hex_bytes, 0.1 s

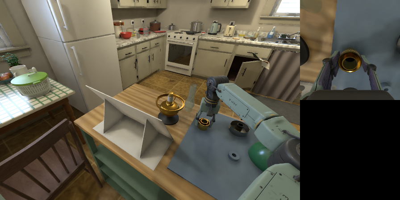R 300 519 511, 0 100 0, 93 0 -36, 57. Base. Head 29 35. Camera 1365, 0 58 81, 100 0 0

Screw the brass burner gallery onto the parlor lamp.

8077CB72D7FF7FF7E49EC800800800800800
